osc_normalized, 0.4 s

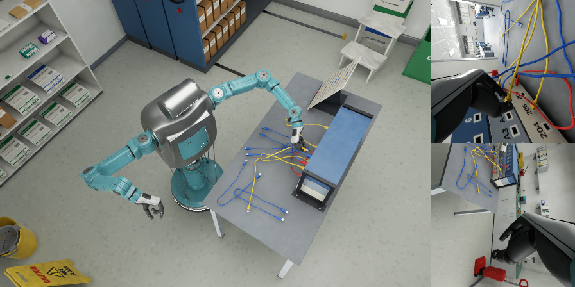R 433 -408 1181, 49 -28 -83, 49 87 0, 15, tips 15 26 124, 15 68 126, 6 44 74. L 553 486 946, 68 20 -71, -29 96 0, 2, tips 17 -35 124, 17 -58 126, 7 -45 63. Base. Camera 1023 -377 2526, -45 27 -85, 62 78 -9

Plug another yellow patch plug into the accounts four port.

[0.000, 0.000, 0.000, 0.000, 0.000, 0.000, 0.70, 0.000, 0.000, 0.000, 0.000, 0.000, 0.000, 0.000, 0.000, 0.000, 0.129, 0.042, -0.060, 0.000, 0.000, 0.000, 1.00, 0.000, 0.000, 0.000, 0.000, 0.000, 0.000, 0.000, 0.000, 0.000, 0.000, 0.000, 0.000]
